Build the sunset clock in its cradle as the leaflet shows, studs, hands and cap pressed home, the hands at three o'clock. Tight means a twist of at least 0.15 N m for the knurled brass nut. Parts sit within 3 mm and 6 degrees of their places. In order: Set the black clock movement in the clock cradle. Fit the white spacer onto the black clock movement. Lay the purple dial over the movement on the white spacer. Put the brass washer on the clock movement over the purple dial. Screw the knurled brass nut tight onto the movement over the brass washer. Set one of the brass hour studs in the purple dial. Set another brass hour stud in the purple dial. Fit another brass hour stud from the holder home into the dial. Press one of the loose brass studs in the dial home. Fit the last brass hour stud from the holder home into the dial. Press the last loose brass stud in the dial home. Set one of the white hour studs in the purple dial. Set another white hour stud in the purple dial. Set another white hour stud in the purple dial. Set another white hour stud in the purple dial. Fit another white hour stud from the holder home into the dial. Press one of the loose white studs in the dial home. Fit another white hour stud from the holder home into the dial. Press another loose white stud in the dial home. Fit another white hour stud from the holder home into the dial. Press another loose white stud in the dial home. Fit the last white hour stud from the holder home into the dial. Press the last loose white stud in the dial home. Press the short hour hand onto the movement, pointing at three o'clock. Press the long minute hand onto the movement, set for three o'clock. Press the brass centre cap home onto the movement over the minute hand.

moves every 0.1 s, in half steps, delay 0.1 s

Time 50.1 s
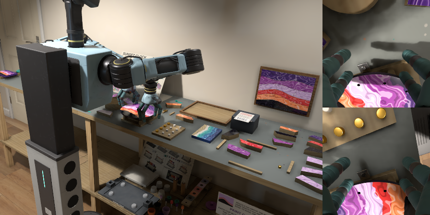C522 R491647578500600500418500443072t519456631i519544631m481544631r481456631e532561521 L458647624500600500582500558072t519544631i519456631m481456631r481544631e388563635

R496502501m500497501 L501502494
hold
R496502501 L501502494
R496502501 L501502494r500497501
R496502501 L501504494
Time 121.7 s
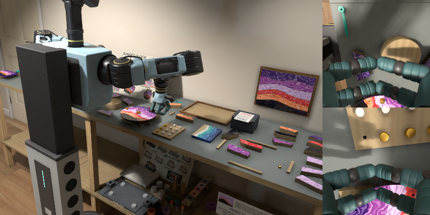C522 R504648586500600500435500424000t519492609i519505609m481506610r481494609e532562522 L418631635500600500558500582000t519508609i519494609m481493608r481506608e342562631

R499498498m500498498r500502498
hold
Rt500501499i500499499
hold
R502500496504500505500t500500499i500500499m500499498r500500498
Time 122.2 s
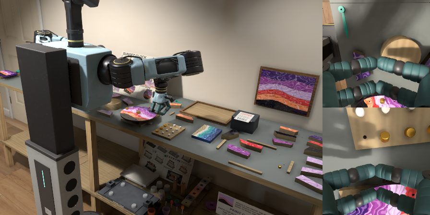C522 R504648586500600500435500424000t519492609i519505609m481506609r481494609e532562522 L418631635500600500558500582000t519508609i519494609m481493608r481506608e342562631

R507504489508502514500t500495500i500505500m500505500r500495500 Lr500499499
R512508480515504526500t500491500i500511500m500511500r500489500
R518512471525506539500t500491501i500511501m500512501r500489501
R521514463531506549500m500508500
R523516461535508551500t500498500m500503500r500497500
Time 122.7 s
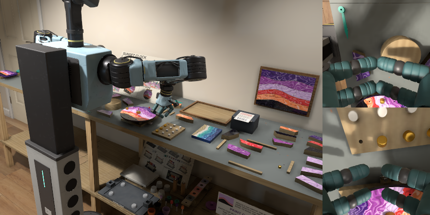C522 R506650583479597513433496426017t519483609i519516609m481517609r481483609e535567506 L418631635500600500558500582000t519508609i519494609m481494608r481507608e342562631

R522514467532508546500i500501500
R519512475526506536500 Lt500498499
R513506484517504525500t500501500m500499500r500501500
hold
Lr500498499
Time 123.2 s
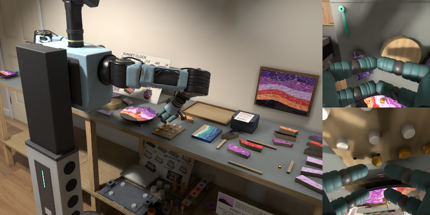C522 R510652578456584531432491427017t519483609i519517609m481517609r481483609e535573492 L418631635500600500558500582000t519507608i519494609m481494608r481507608e342562631

R499500498i500499500m500499500r500501500
hold
Lt500499499
hold
hold
R496500498
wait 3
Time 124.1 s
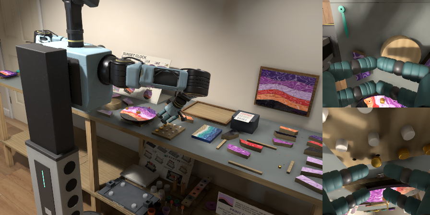C522 R510653578456584531432491427016t519484609i519516609m481516609r481484609e535573492 L418631635500600500558500582000t519507608i519494609m481494608r481507608e342562631

R497500500504500505500
R497502500507500509500
R497504500512500516500 Lt500500499
R497504500512500519500
R497506500510500515500
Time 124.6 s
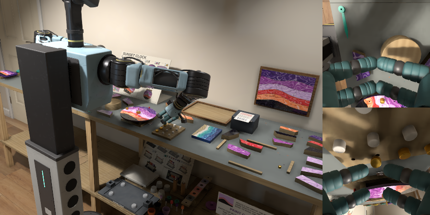C522 R509653578449578535433489427016t519484609i519516609m481516609r481484609e534575490 L418631635500600500558500582000t519508608i519494609m481494608r481507608e342562631

R494506502507500509500 Lt500499500i500501499
R492508503
R490508503501500502500
hold
hold
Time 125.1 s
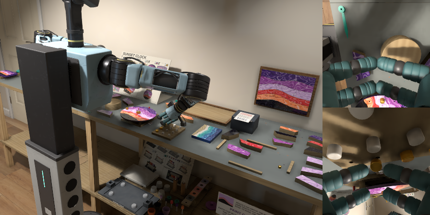C522 R508655579446575538433489426016t519484609i519516609m481516609r481484609e534577491 L418631635500600500558500582000t519508608i519494609m481494608r481507608e342562631

R499500498
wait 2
R499500498t500505500i500495500m500495500r500505500
hold
R498500501t500505500i500495500m500495500r500505500
Rt500505500i500495500m500495500r500505500 Li500502498
R499494498t500499500i500500499m500495500r500505500 Lt500498499
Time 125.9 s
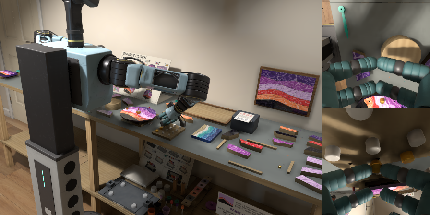C522 R508655579446575538433488426007t519488609i519512610m481512609r481489609e534577491 L418631635500600500558500582000t519508608i519494609m481494608r481507608e342562631

R499488498t500499500i500500499m500495500r500505500 Li500502499
R499484498m500495500r500505500
R497484500t500502499i500497499m500499499r500501499
R499488498t500504498i500494497m500498497r500502497 Lt500499500
Rt500505500i500495500m500497499r500503499
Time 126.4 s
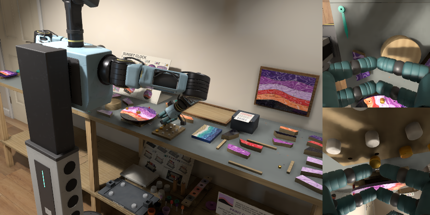C522 R508653579446575537433488426005t519489609i519510609m481507609r481493609e534576490 L418631635500600500558500582000t519507608i519494609m481494608r481507608e342562631

Rt500504501i500496501m500497500r500503500
Rt500504501i500497502 Lt500499499
Rt500501500i500499500m500498499r500502499
Rt500501498i500498498m500496497r500504497
Rt500499499i500500498m500499498r500501498 Lr500499499
Rt500494500i500506500m500505499r500495499
Rt500491500i500509500m500509499r500491499
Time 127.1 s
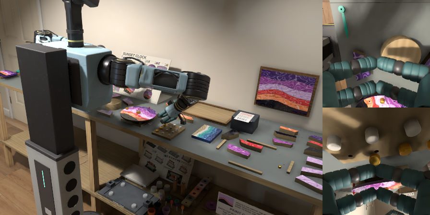C522 R508652579446575538433488426000t519491609i519508609m481507609r481493609e534576490 L418631635500600500558500582000t519507609i519494609m481494608r481507608e342562631

Ri500508501m500509500r500491500
hold
Ri500503500
hold
R497500500 Lr500498499
R497506500
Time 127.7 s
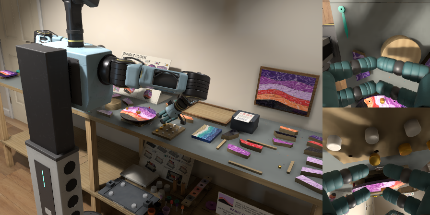C522 R508652579446575538433488426016t519484609i519516609m481516609r481484609e534576490 L418631635500600500558500582000t519507609i519494609m481494608r481507608e342562631

R498514501
R497516502
R494512502
hold
hold
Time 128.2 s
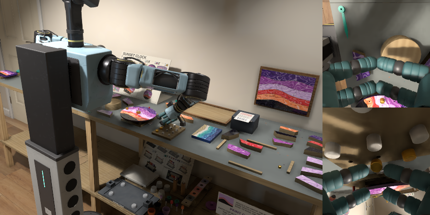C522 R507655580446575538433488426016t519484609i519516609m481516609r481484609e534577492 L418631635500600500558500582000t519507609i519494609m481494608r481507608e342562631

hold
R499500498t500505500i500495500m500495500r500505500
Lt500500499
Rt500505500i500495500m500495500r500505500
Rt500499500i500500499m500495500r500505500
Rt500499500i500501500m500495500r500505500 Li500501499
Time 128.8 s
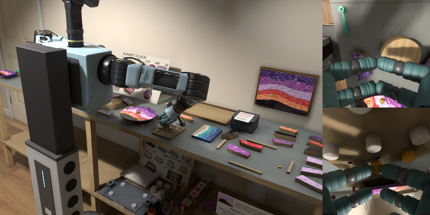C522 R507655580446575538433488426008t519488609i519513610m481511609r481489609e534577492 L418631635500600500558500582000t519508608i519495609m481494608r481507608e342562631

Rm500495500r500505500 Lt500499500
hold
Rt500502499i500497498m500498498r500502498
Rt500503498i500495497m500498497r500502497
hold
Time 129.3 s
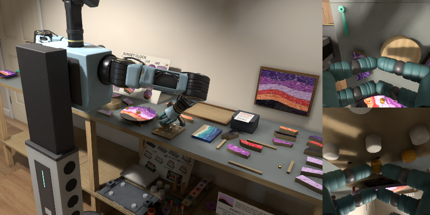C522 R507655580446575538433488426009t519488609i519513609m481507609r481493609e534577492 L418631635500600500558500582000t519508609i519494609m481494608r481507608e342562631

R499498498t500503499i500496499m500497498r500503498 Lt500499499
R499494498
R499488498
R499484498t500502499i500496498m500496498r500504498 Li500502499
R499482498t500503498i500495497 Lt500499500
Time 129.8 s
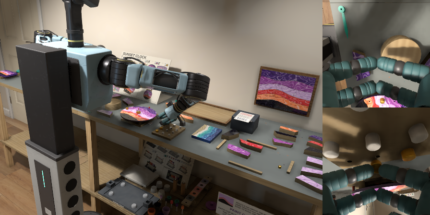C522 R507654580446575538433488426005t519490608i519511608m481506608r481494608e534577491 L418631635500600500558500582000t519508608i519494609m481494608r481507608e342562631

Rm500495497r500505497
Rt500504498i500494496
Rm500495496r500505496
hold
hold
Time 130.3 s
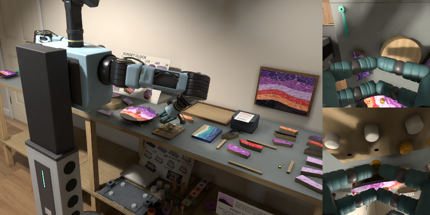C522 R507652580446575538433488426004t519490608i519511609m481506608r481494608e534576491 L418631635500600500558500582000t519508609i519495609m481494608r481507608e342562631

R495482504
R490468513499502498500
R479462537492508493500e506476533 Lt500498499
R464468561482518486500
R451478587466532473500
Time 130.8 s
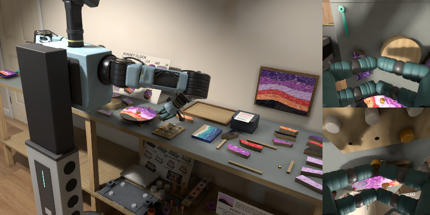C522 R505648584448577537431488429004t519490609i519511609m481506608r481494608e535573496 L418630635500600500558499582000t519507609i519494609m481494608r481507608e342562631

R442488604453546463500
R438494615449552458500 Lt500499499
R437498621452554459500
R438498615456550461500
R442500604460544465500
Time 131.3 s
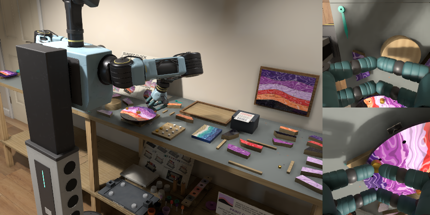C522 R494647608482597518409490460004t519490609i519511609m481506608r481494608e525562536 L418631635500600500558500582000t519507608i519494609m481494608r481507608e342562631

R452500581469534474500
R465500556478524482500
R480498529490514490500
hold
hold
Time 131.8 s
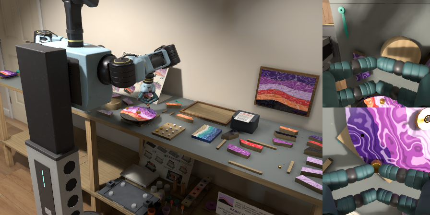C522 R486647622500600500402500481004t519490609i519511609m481506608r481494608e509563555 L417631635500600500558500582000t519507608i519494609m481494608r481507608e342562631

hold
Lt500500499
Li500501498
hold
Lt500499500i500501499
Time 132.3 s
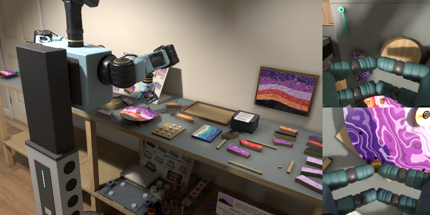C522 R485647622500600500402500482004t519490609i519511609m481506608r481494608e509563555 L417631635500600500558500582000t519508608i519494608m481494608r481507608e342562631

R502500496
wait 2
R502498496
Li500502499
hold
R500502497 Lt500499499
R500506497
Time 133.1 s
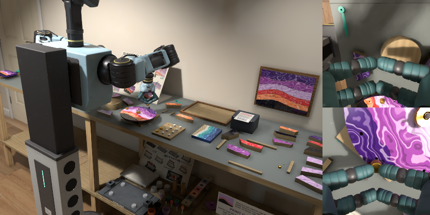C522 R486647622500600500402500482004t519490609i519511609m481506608r481494608e509563554 L417631635500600500558500582000t519508609i519494608m481494608r481507608e342562631

R499510498
R500512497
R500512497
R500510497500500500500
R500508497
